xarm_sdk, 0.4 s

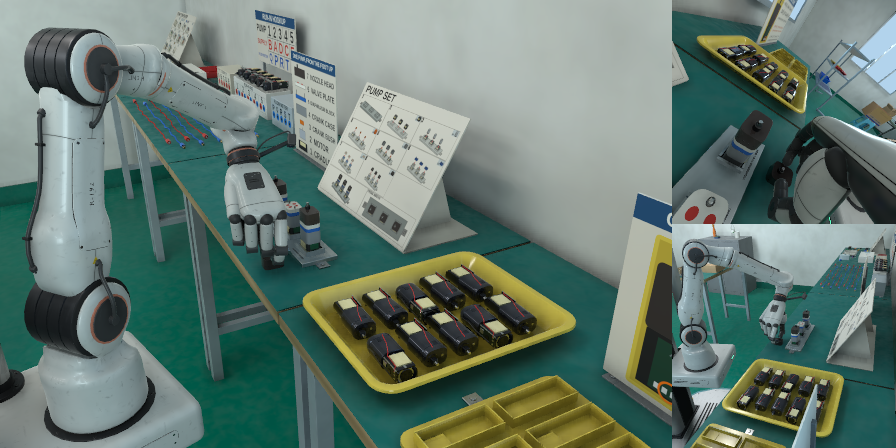R 449 64 15, -1 0 -100, -34 -94 0, 12, tips 25 42 154, 26 89 156, 9 61 96, -14 57 85, -30 57 77. Base. Camera -145 -846 585, 59 69 -42, 76 -65 -2
arm.set_servo_cartesian([448.7, 63.7, 15.4, 179.8, 0.5, -19.7])
arm.set_gripper_position(72)
arm.move_thumb(24.7, 42.3, 154.3)
arm.move_index(26.2, 89.2, 156.2)
arm.move_middle(9.0, 61.2, 95.6)
arm.move_ring(-13.8, 57.2, 85.2)
arm.move_little(-29.9, 57.1, 76.7)
base.move(0.0, 0.0, 0.0)

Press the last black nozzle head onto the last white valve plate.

arm.set_servo_cartesian([451.3, 66.5, 42.3, 179.7, 0.6, -16.7])
arm.set_gripper_position(0)
arm.move_thumb(26.6, 62.2, 145.8)
arm.move_index(28.8, 70.5, 147.4)
arm.move_middle(9.0, 62.3, 90.1)
arm.move_ring(-14.7, 59.7, 80.6)
arm.move_little(-30.2, 58.7, 72.6)
base.move(0.0, -0.2, 0.0)
